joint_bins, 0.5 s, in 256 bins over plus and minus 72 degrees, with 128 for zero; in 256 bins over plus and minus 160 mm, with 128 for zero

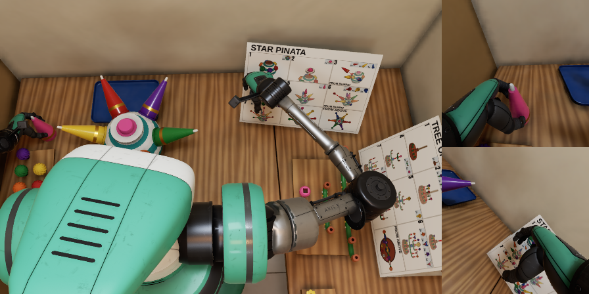R joints 39 71 -45 117 -124 59 -151, 477 -266 233, 0 -1 -100, 97 25 0, 69, tips 15 5 125, 24 89 125, 7 89 125, -10 40 66, -21 39 59. L joints -4 43 4 81 62 -38 15, 479 446 54, 20 -42 -89, -90 -43 0, 38, tips 16 -19 124, 24 -71 125, 6 -73 125, -10 -40 63, -21 -39 57. Torso joints 346. Base. Camera -131 -160 1312, 38 0 -92, -2 -100 0

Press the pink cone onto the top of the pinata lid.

128 128 128 128 128 128 128 185 128 128 128 128 128 128 128 128 128 128 128 128 128 128 128 125 136 132 144 134 115 131 59 128 128 128 128 129 128 128 129 128 128 128 125 128 128 126 128 128 128 128
